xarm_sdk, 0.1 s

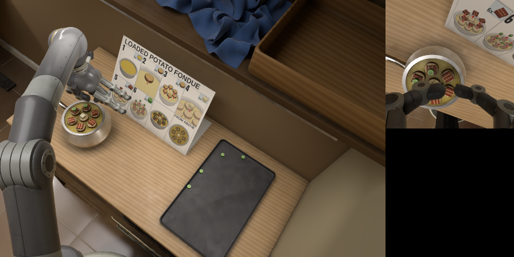R 454 547 972, 4 -3 -100, 66 -75 5, 12, tips 0 -19 158, 30 125 157, 0 17 160, -30 125 157. Base. Camera 285 -141 1923, 36 35 -87, 79 -61 8
arm.set_servo_cartesian([454.0, 547.4, 971.9, 177.1, -0.5, 41.4])
arm.set_gripper_position(69)
arm.move_thumb(0.0, -18.8, 157.8)
arm.move_index(30.3, 124.9, 156.9)
arm.move_middle(0.0, 16.9, 160.4)
arm.move_ring(-30.3, 124.6, 157.1)
base.move(0.0, 0.0, 0.0)

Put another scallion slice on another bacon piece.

arm.set_servo_cartesian([485.4, 496.0, 981.7, 176.9, 0.0, 32.9])
arm.set_gripper_position(71)
arm.move_thumb(0.0, -18.3, 158.1)
arm.move_index(30.3, 124.7, 157.0)
arm.move_middle(0.0, 17.0, 160.3)
arm.move_ring(-30.3, 124.6, 157.0)
base.move(0.1, 0.0, 0.0)
